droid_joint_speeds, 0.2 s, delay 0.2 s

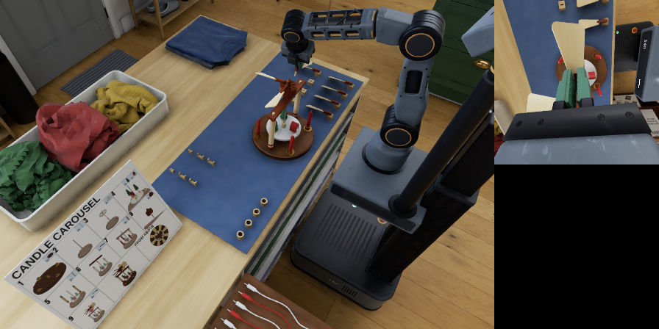R joints -9 4 102 -24 79 101, 445 -14 336, 0 -41 -91, -100 -6 3, 7. Torso joints 474. Base. Camera 66 910 1083, 32 -50 -81, -84 -54 0

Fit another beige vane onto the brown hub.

[-0.03, 0.01, -0.01, 0.01, 0.01, 0.05, 1.00, 0.000, 0.000, 0.000, 0.00]
